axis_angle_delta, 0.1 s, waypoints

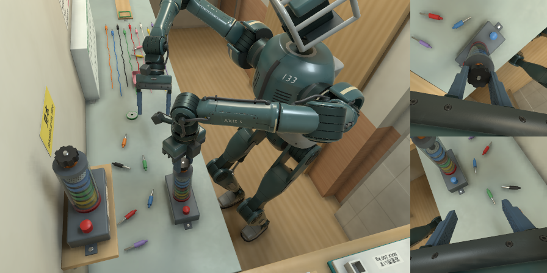R 507 -131 193, 31 51 -80, 85 -52 -1, 80. L 533 108 203, 0 0 -100, -98 -22 0, 35. Base. Camera 788 509 856, -42 -52 -74, -84 54 9

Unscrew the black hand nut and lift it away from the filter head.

right position: 0.0 0.0 0.0; rotation: -0.15 0.08 0.99 0.6
left position: 0.0 0.0 0.1; rotation: 0.00 0.00 1.00 22.0; gripper: 0.0
base: 0.0 0.0 0.0
